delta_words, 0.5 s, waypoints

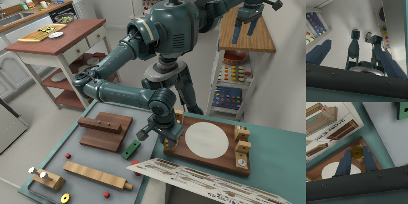R 1 505 292, 2 100 -1, -77 2 64, 26. L 381 327 710, 0 100 0, -81 0 -59, 110. Base. Camera 613, -7 70 71, 100 10 0

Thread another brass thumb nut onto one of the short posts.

R right 109 up 1 near 22 ccw 21 close 26 L right 0 B500500500
